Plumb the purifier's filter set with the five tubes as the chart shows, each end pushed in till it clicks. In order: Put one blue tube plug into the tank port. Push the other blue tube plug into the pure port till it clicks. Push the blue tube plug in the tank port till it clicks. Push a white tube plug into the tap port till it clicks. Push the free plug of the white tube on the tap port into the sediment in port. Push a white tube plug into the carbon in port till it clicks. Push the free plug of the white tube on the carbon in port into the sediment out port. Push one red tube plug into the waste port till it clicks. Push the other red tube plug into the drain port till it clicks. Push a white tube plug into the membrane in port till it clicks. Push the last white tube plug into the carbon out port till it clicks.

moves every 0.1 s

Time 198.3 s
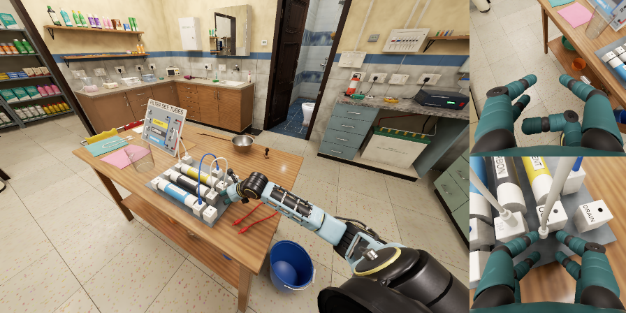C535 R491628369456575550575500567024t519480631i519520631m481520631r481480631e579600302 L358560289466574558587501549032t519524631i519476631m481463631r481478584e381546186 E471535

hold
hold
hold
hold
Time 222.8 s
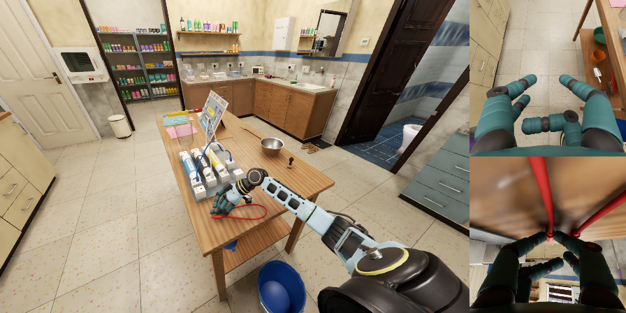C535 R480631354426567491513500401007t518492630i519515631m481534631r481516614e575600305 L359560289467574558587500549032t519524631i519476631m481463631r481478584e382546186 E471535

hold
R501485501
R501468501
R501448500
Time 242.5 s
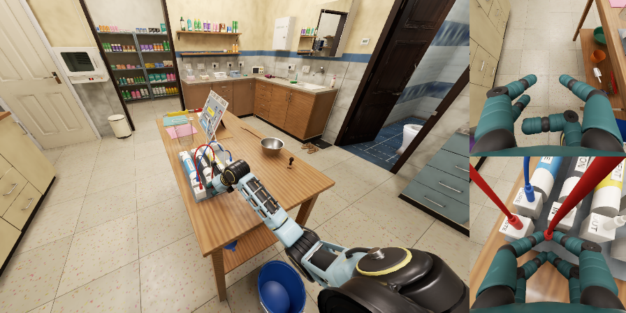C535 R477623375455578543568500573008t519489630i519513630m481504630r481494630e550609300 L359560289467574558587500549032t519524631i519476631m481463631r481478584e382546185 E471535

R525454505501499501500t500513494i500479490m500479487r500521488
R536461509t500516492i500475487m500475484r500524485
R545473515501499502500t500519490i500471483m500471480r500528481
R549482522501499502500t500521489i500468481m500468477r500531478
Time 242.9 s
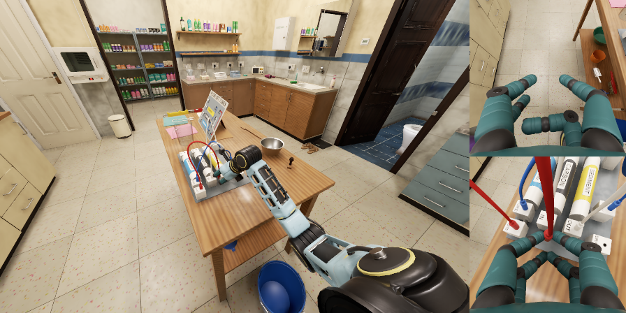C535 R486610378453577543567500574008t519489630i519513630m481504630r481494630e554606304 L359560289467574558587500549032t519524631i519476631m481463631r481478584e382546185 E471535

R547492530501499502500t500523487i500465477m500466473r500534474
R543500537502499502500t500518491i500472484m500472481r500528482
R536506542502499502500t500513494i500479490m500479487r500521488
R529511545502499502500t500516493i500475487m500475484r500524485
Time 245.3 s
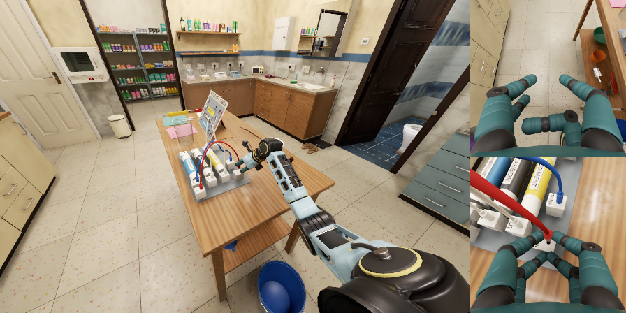C535 R507616400455578543573504569009t518488631i519513630m481504630r481494630e558601310 L359560289467574558587501549032t519524631i519476631m481463631r481478584e382546185 E471535

R502505496496505499500
R502506497
R501507499
R501507500
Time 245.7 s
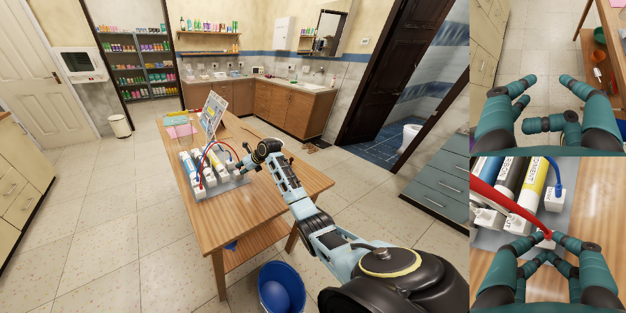C535 R508618399458580542576505565009t518488631i519513630m481504630r481494630e558601310 L359560289467574558587500549032t519524631i519476631m481463631r481478584e382546185 E471535

R500507500t500513494i499484493
R501507500
R501507499
R501508499i499484493m500482490r500518490
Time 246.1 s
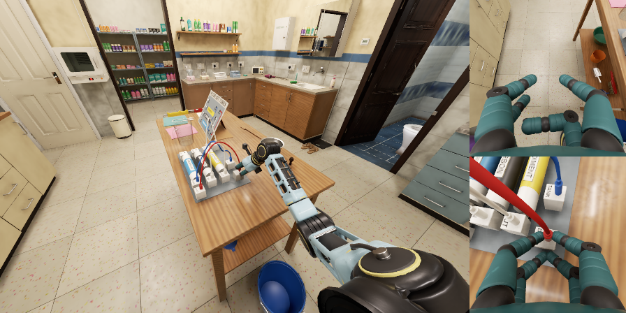C535 R507620400458580543576505565008t518488630i519513630m481504630r481494630e558602309 L359560289467574558587500549032t519524631i519476631m481463631r481478584e382546185 E471535

R500509500t500516492i499479490m500478486r500522487
R500509500t500518491i499475488m500474483r500526484
R501509500t500520488i499472484m500471479r500529480
R501510500t500523487i499468481m500468476r500532477
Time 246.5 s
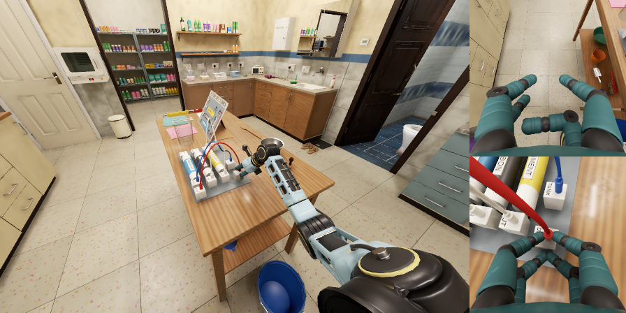C535 R507622400457580543576505565008t518489630i519513630m481504630r481494630e558602309 L359560289467574558587500549032t519524631i519476631m481463631r481478584e382546186 E471535

R501511500t500525485i499465477m500465471r500535472
R500512500i499465477
R500513500i499465477
R500513500i499465477
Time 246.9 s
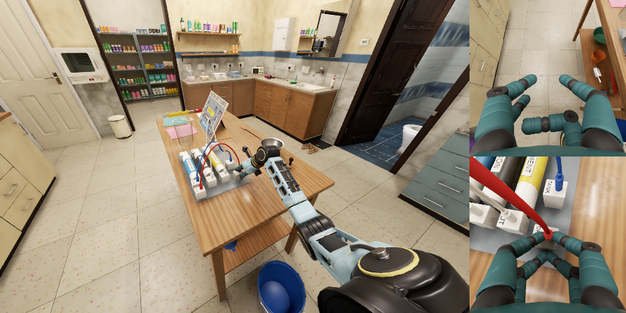C535 R507623400457579544576505565007t518489629i519512629m481504630r481494630e558603309 L359560289467574558587500549032t519524631i519476631m481463631r481478584e382546186 E471535

R501513500
R501515500
R501501501500500500500
R501500501499500499500
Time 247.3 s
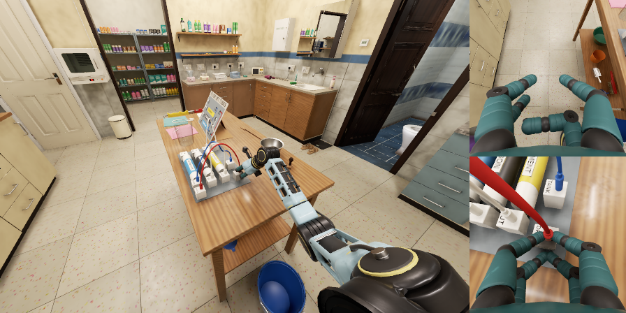C535 R507624401457579544576504565007t519489629i519513629m481504630r481494630e558603309 L359560289467574558587500549032t519524631i519476631m481463631r481478584e382547187 E471535

hold
hold
R501501501499500500500
hold
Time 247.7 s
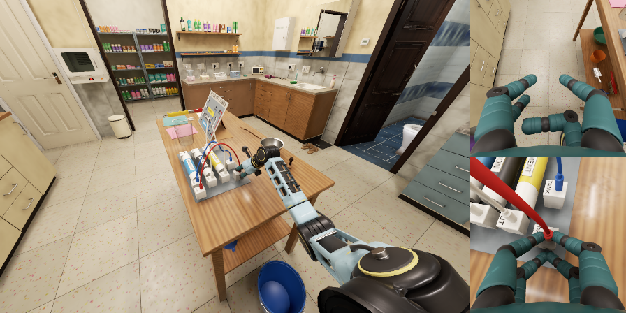C535 R507623400457579544575504565007t518489629i519512629m481504630r481494630e558603308 L359560289467574558587500549032t519524631i519476631m481463631r481478584e382546186 E471535

R501502500499500500500
R500504500
R500507500
R500507500498500500500
hold
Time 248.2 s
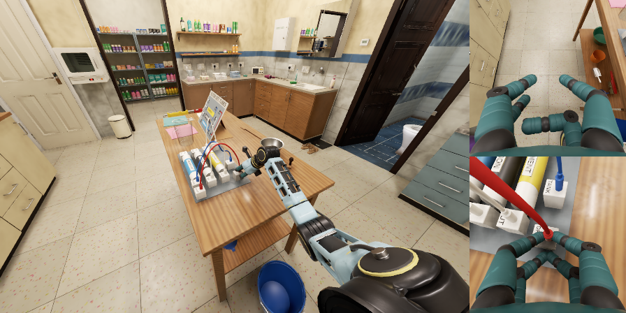C535 R507623400457579544575505565007t519489629i519513629m481504630r481494630e558603308 L359560289467574558587500549032t519524631i519476631m481463631r481478584e382546186 E471535

R501503500
R501499500499500499500
R501498500
hold
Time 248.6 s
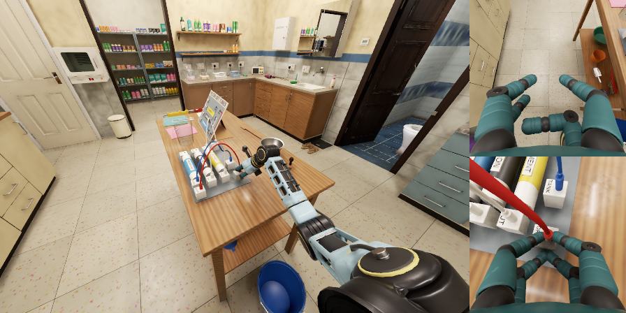C535 R507623399458580543575505565007t518489629i519513629m481504630r481494630e558603308 L359560289467574558587500549032t519524631i519476631m481463631r481478584e382546186 E471535

hold
Rt500515492i500474485
Rt500485500i500507499
R500499500t500487498i500506498
Rt500487498
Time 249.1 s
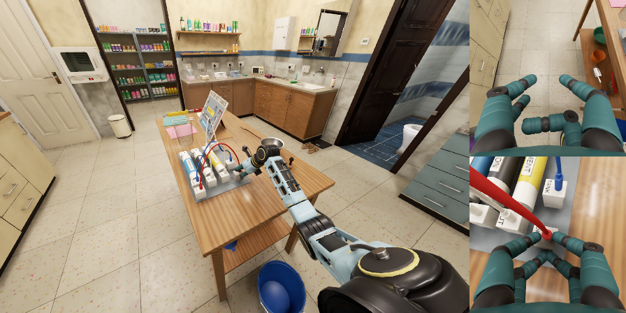C535 R507623399458580543576505565019t518480629i519515628m481504630r481494630e558602308 L359560289467574558587501549032t519524631i519476631m481463631r481478584e382546185 E471535

R500499499t500493500i500510500
Rt500499502i500508502
Rt500502503i500505503
hold
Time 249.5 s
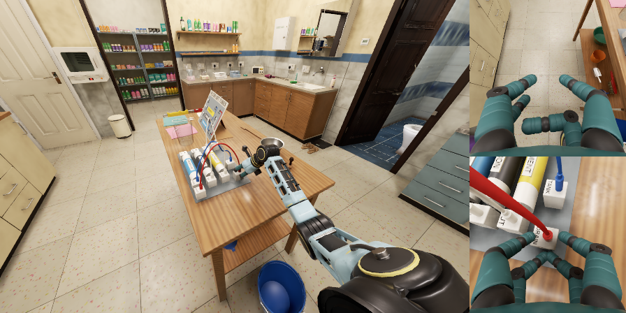C535 R507623399458580543576505565033t518475630i519524629m481504630r481494630e558602308 L359560289467574558587501549032t519524631i519476631m481463631r481478584e382546185 E471535

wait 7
R500500499
hold
hold
R510491490t500493501i500506501m500496495r500502496 Lt500496500i500503500m500512500r500529540
R519481481t500481500i500518500m500537501r500462501 Lr500542547
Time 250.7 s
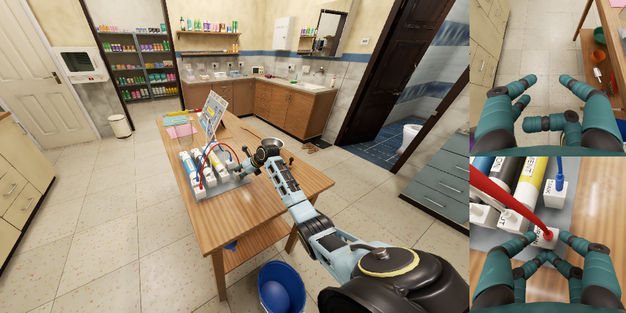C535 R508622399458580543576505565034t518475631i519525631m481504630r481494630e558603308 L359560289467574558587500549031t519524631i519477631m481465631r481481594e382546185 E471535

R525467474t500471500i500529500m500552501r500450501 Lm500512500
R525456473501499501500t500466499i500536499m500558501r500445501 Li500504499m500502499r500523515
R518446478503498503500 Lt500494498i500510497m500506498r500502502
R510439485505498505500t500487499i500515499 Lt499500500i500501500m500505500r500505501
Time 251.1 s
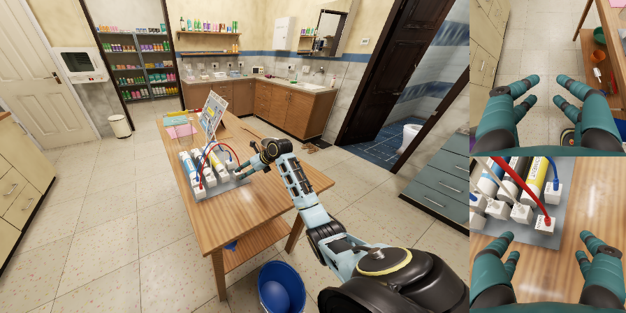C535 R515609391457579544575505566106t518438631i519560632m481560632r481439633e565604305 L359560289467574558587500549021t519519630i519482630m481475631r481516630e382546185 E471535

R504435488507497506500 Lt500501501i500497501
R500433487509497508500r500499500 Lt500503501m500502501
R499434483511496509500
R498436478512496511500m500499500r500501500 Li500499500
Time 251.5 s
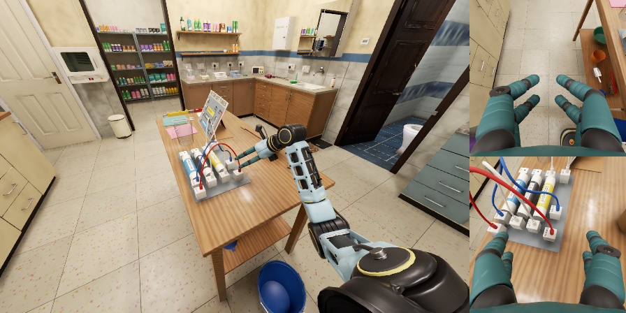C535 R516588387449570550573504568112t518433631i519566631m481567631r481433631e565601308 L359560289467574558587501549025t519520631i519480631m481479631r481520631e382546185 E471535

R496439472514495512500m500499500
R495444465515495512500
R493451458516494513500
R492459453515494513500
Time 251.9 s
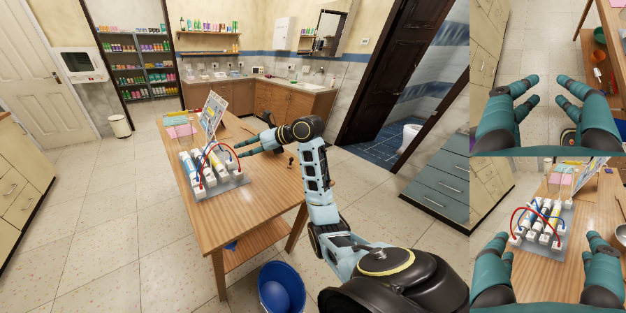C535 R514569377438554557569502573112t518434631i519566631m481566631r481434631e564603306 L359560289467574558587501549025t519521631i519480631m481479631r481520631e382546185 E471535

R492471455513495512500
R494481461511496509500
R496491474507497506500
hold
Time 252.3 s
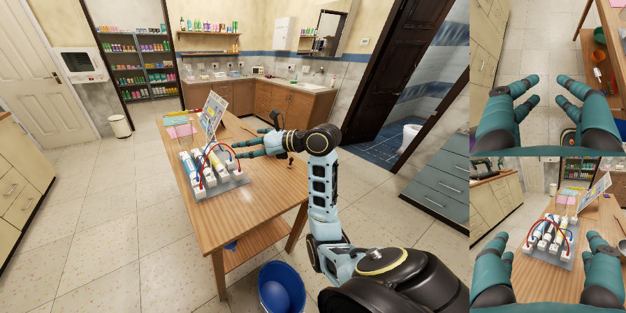C535 R512561364430539560565500576112t518433631i519566631m481566631r481434631e563608300 L359560289467574558587500549025t519521631i519480631m481479631r481520631e382546185 E471535

hold
R500499498
hold
hold
hold
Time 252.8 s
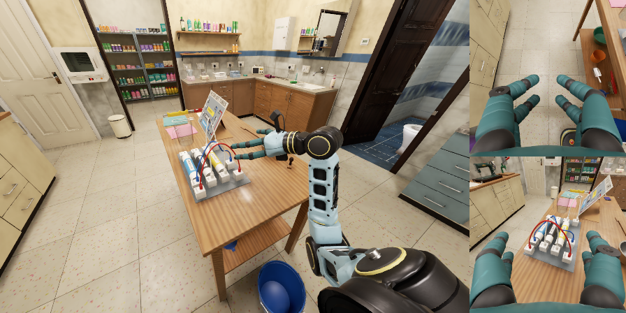C535 R511560363429537560565500576112t518433631i519566631m481566631r481434631e562609299 L359560289467574558587500549025t519521631i519480631m481479631r481520631e382546185 E471535

B501503498
B503507495
B505510492
B506513489
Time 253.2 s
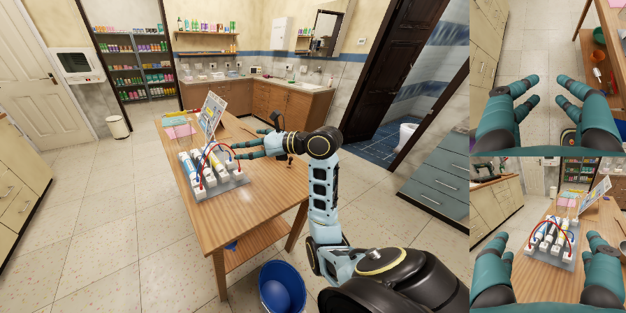C535 R511560363429537560565500576112t518433631i519566631m481566631r481434631e562609300 L359560289467574558587501549025t519521631i519480631m481479631r481520631e382546185 E471535

B507516487
B509519485
B510522482
B511526479
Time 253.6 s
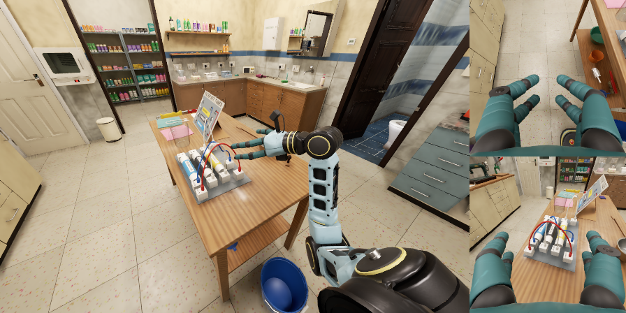C535 R511560363429537560565500576112t518433631i519566631m481566631r481434631e563609300 L359560289467574558587501549025t519521631i519480631m481479631r481520631e383546185 E471535

B513529477
B515532475
B516534472
B518537470
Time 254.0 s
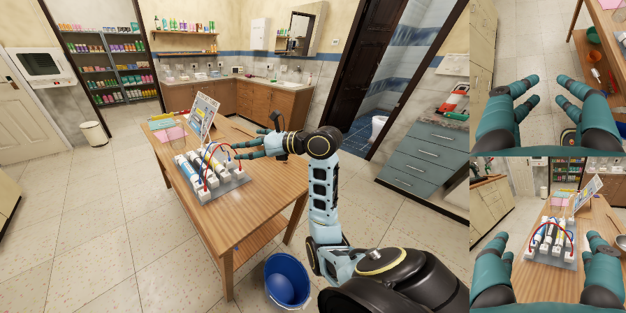C535 R511560363429537560565500576112t518433631i519566631m481566631r481434631e563609300 L359560289467574558587501549025t519521631i519480631m481479631r481520631e384546184 E471535

B519540468
B520543465
B521545463
R499498497 B523548462
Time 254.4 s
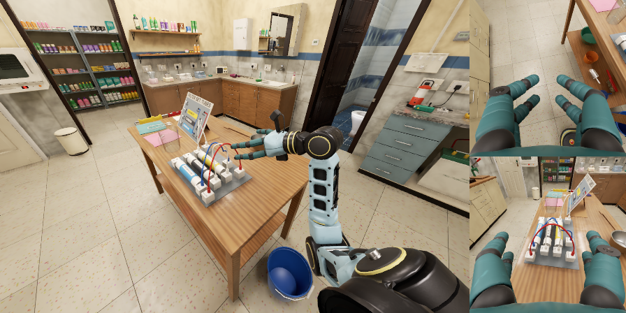C535 R511560363429537560565500576112t518433631i519566631m481566631r481434631e563609301 L359560289466574558587501549025t519521631i519480631m481479631r481520631e384547185 E471535

B524550460
B525552458
B527554456
B528556454
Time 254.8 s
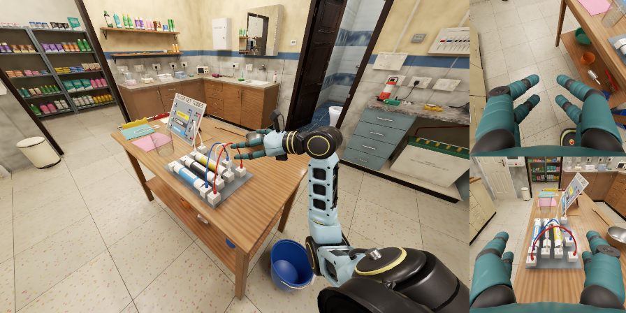C535 R511560363429538560565500576112t518433631i519566631m481566631r481434631e565609301 L359561289467575558587500549025t519521631i519480631m481479631r481520631e386546184 E471535

B528557453
B528559452
B530561451
B531562449
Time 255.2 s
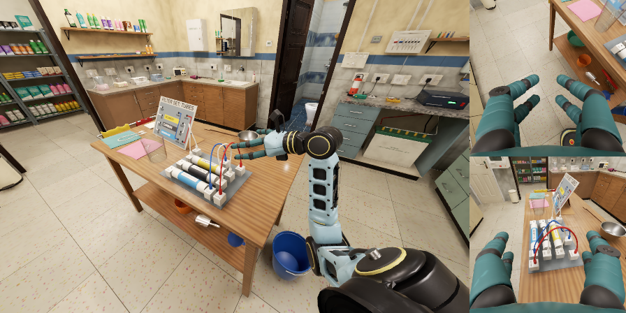C535 R511560363429537560565500576112t518433631i519566631m481566631r481434631e564609301 L359560289467574558587500549025t519521631i519480631m481479631r481520631e386546184 E471535

B532563448
B532565447
B532566446
B532567445
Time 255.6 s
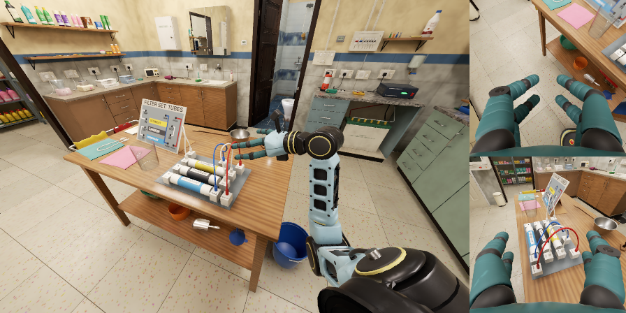C535 R511560363429537560565500576112t518433631i519566631m481566631r481434631e564609301 L359560289466574558587501549025t519521631i519480631m481479631r481520631e386546183 E471535

B533567445
B534568445
B534568445
B534568444
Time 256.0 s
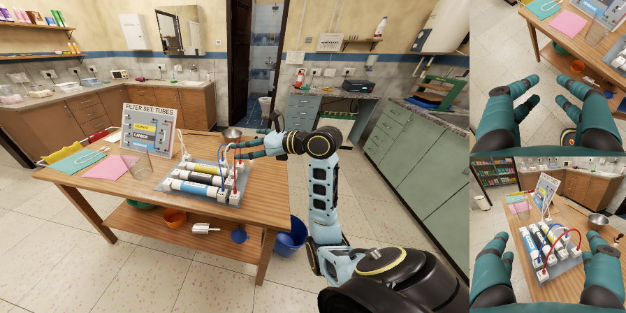C535 R512560363429538560565500576112t518433631i519566631m481566631r481434631e566609301 L359561289467575558587500549025t519521631i519480631m481479631r481520631e387546183 E471535

B534568444
B534568444
B534568445
B534568445
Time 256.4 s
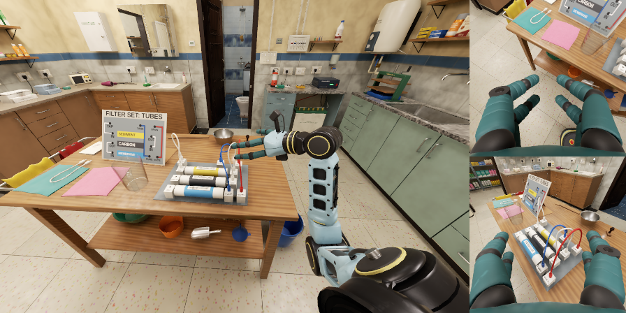C535 R511560363429537560565500576112t518433631i519566631m481566631r481434631e565609302 L359560289467574558587500549025t519521631i519480631m481479631r481520631e386547185 E471535

B533568445
B533567445
B532566446
B532564447
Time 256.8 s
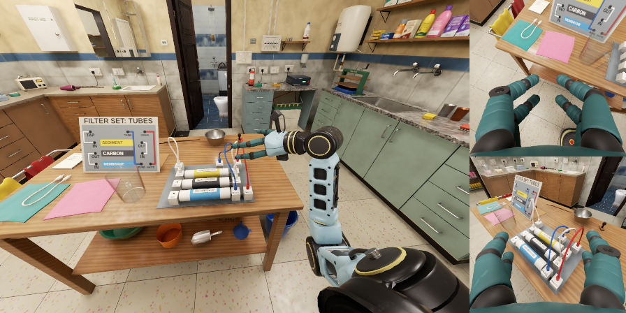C535 R512560364429537560565500576112t518434631i519566631m481566631r481434631e565609302 L359560289467574558587501549025t519521631i519480631m481479631r481520631e386546185 E471535

B532563448
B531562450
B530561451
B529560452
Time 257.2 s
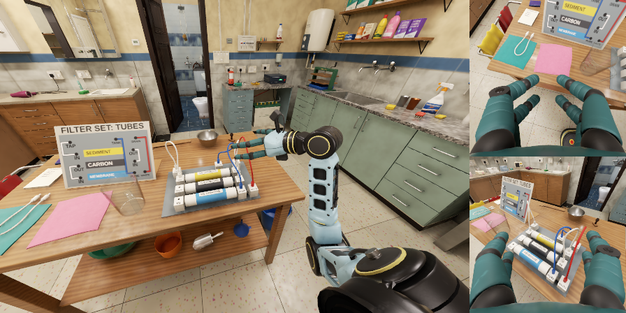C535 R512560363429537560565500576112t518433631i519566631m481566631r481434631e565609302 L359560289467574558587500549025t519521631i519480631m481479631r481520631e386546185 E471535

B528558453
B528556454
B527554456
B525552458
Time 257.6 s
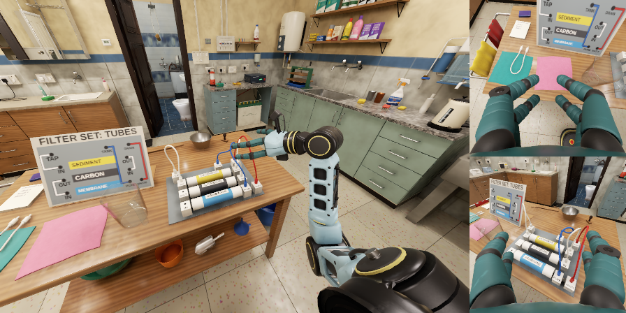C535 R512560364429537560565500576112t518433631i519566631m481566631r481434631e565609302 L359560290467574558587500549025t519521631i519480631m481479631r481520631e386546186 E471535

B524549460
B523547461
B521545462
B519543465
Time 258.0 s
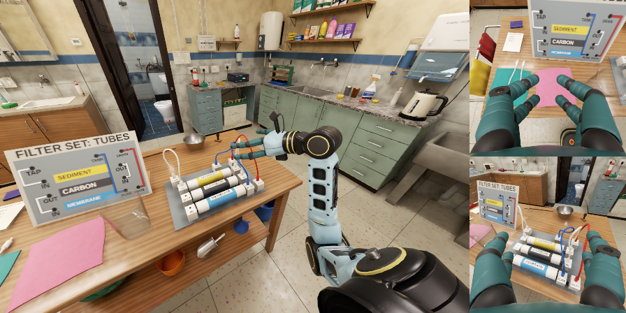C535 R511561363429537560565500576112t518433631i519566631m481566631r481434631e564609301 L359560289467574558587500549025t519521631i519480631m481479631r481520631e384546184 E471535

B519540468
B518537470
B516534473
B514532475
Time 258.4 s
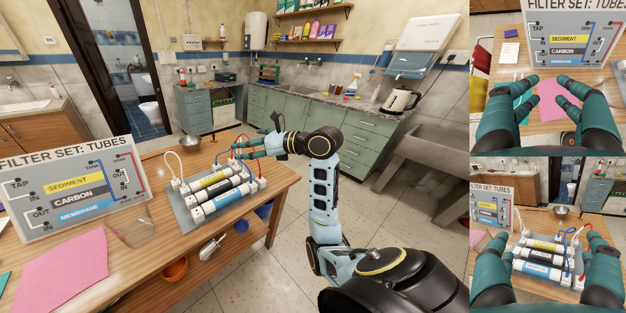C535 R512560363429537560565500576112t518434631i519566631m481566631r481434631e563609300 L359560289467574558587501549025t519521631i519480631m481479631r481520631e384546184 E471535

B513529477
B512526479
B510522482
B508519485
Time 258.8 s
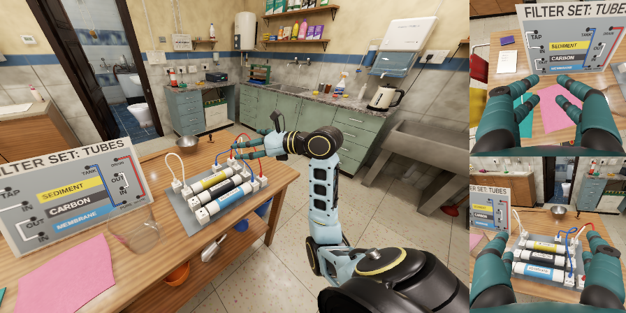C535 R512560363429537560565500576112t518434631i519566631m481566631r481434631e564609300 L359560289467574558587500549025t519521631i519480631m481479631r481520631e384546185 E471535

B507516487
B506513489
B505510492
B503507495
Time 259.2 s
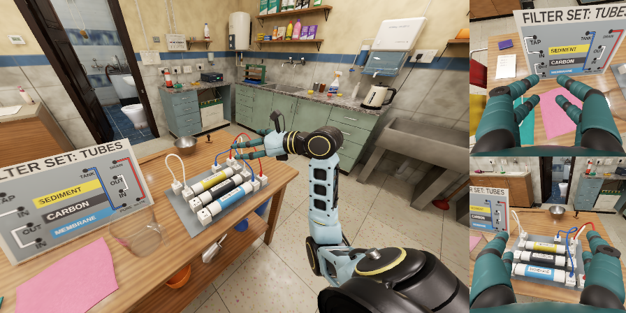C535 R511560363429537560565500576112t518433631i519566631m481566631r481434631e563609299 L359560289467574558587500549025t519521631i519480631m481479631r481520631e382546185 E471535

hold
hold
hold
hold
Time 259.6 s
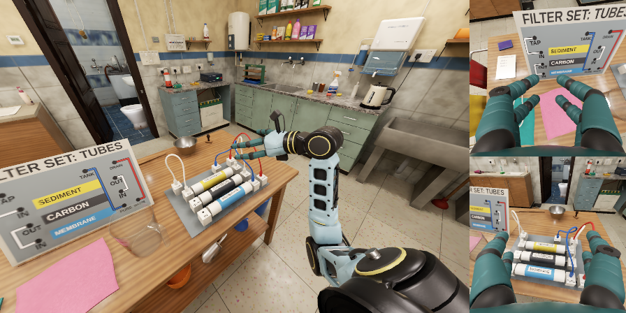C535 R511560363429537560565500576112t518433631i519566631m481566631r481434631e562609299 L359560289467574558587501549025t519521631i519480631m481479631r481520631e381546185 E471535

hold
hold
hold
hold
E504501
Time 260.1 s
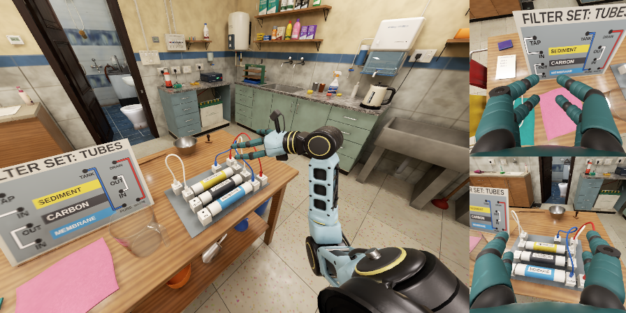C535 R511560363429537560565500576112t518434631i519566631m481566631r481434631e562609299 L359560289467574558587501549025t519521631i519480631m481479631r481520631e382546185 E471535

E522503
E553507
E586512
E612516
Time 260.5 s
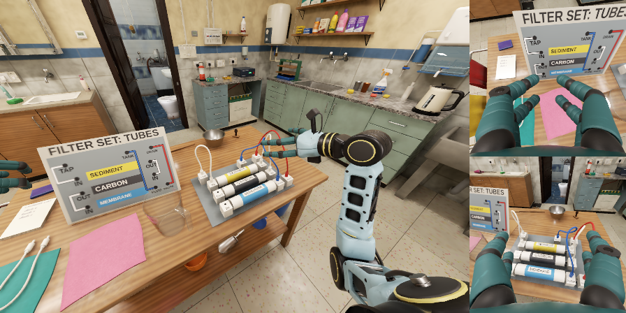C537 R543560357446537575581500559112t518433631i519566631m481566631r481434631e577608283 L377559321481574564596500527025t519521631i519480631m481479631r481520631e375546215 E485537

E624517
E619516
E598513
E564508
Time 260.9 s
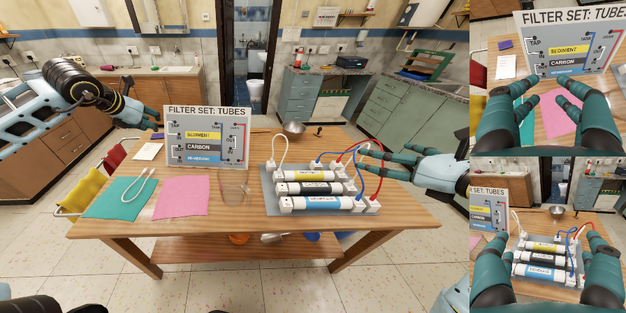C541 R598558323487537592599500514112t518433631i519566631m481566631r481434631e593607242 L435558370514574565598500479025t519521631i519480631m481479631r481520631e383544277 E513541

hold
hold
hold
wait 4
L501499499500499499500
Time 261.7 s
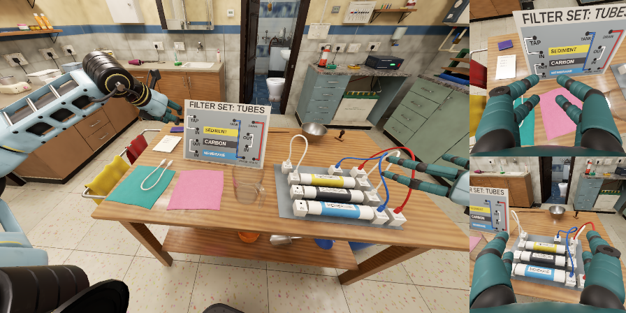C541 R604558316494537593600500507112t518433631i519566631m481566631r481434631e594606235 L445558374518574564596500472025t519521631i519480631m481479631r481520631e387544286 E517541

L502500501500498497500
L504500503499495494500
L506501506498491489500
L509503509497486484500e505506510
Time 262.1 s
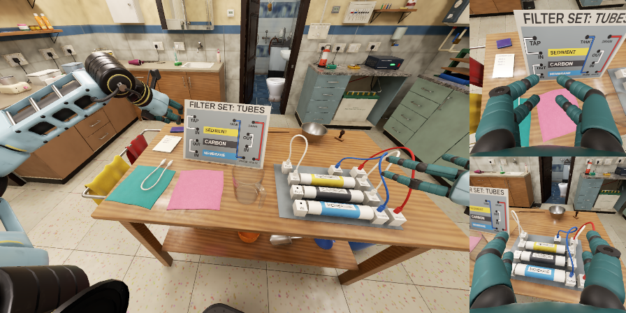C541 R604558316494537593600500507112t518433631i519566631m481566631r481434631e594606235 L446558375520574564597494477025t519521631i519480631m481479631r481520631e387544287 E517541

L512505512496482479500e506509511
L514508514494479474500e507514514
L514510516492475470500e508516514
Re500501501 L514513518490472465500e509520513
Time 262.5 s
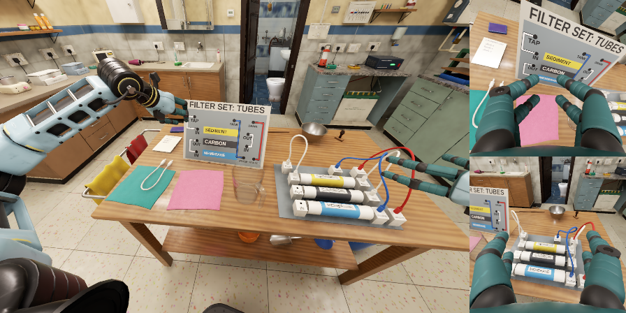C541 R604558316494537593600500507112t518433631i519566631m481566631r481434631e594606235 L450561380525572565594467500025t519521631i519480631m481479631r481521631e389548291 E517541

L511517519487468461500e510524511
L507523520485465457500e509529509
L501529520482462454500e507534504
L493534520480459452500e506537500
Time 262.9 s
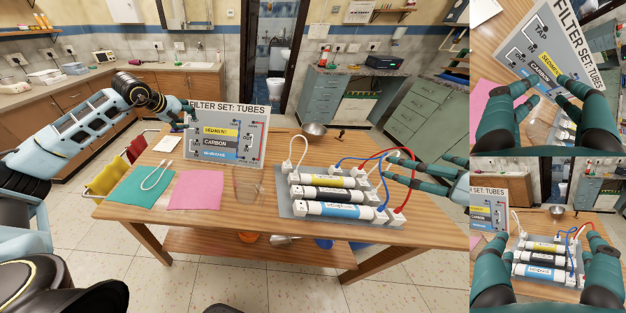C541 R604558316494537593600500507112t518433631i519566631m481566631r481434631e594606235 L453567387533568565562432540025t519521631i519480631m481479631r481521631e392557294 E517541

L484540519478457451500e506539497
L473545517477455452500e503540490
L463550514477453453500e502540485
L453553510477452455500e500538480
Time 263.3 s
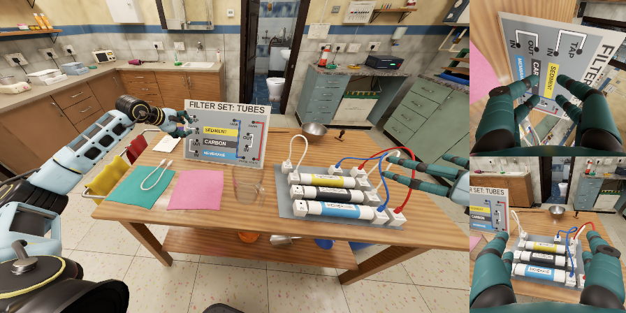C541 R604558316494537593600500507112t518433631i519566631m481566631r481434631e594606235 L446581394538565566491431572025t519521631i519480631m481479631r481521631e393569291 E517541

L445555505478453458500e499535477
L440555499479454461500e498531474
L439552494481457466500e497526474
L440547490484460471500e497521474
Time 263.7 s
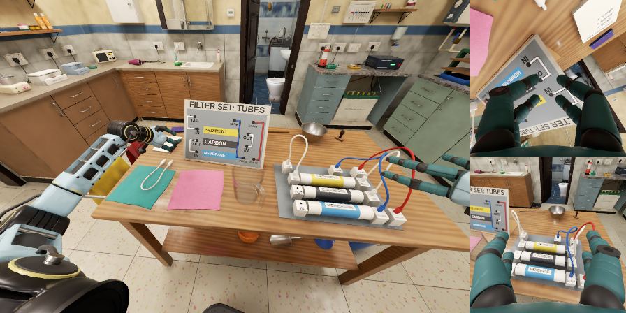C541 R604558316494537593600500507112t518433631i519566631m481566631r481434631e594606235 L428599394533564569429468563025t519521631i519480631m481479631r481521631e393580283 E517541

L445541488487465476500
L452533487490471482500
L463526488492478487500
L475516491495486492500
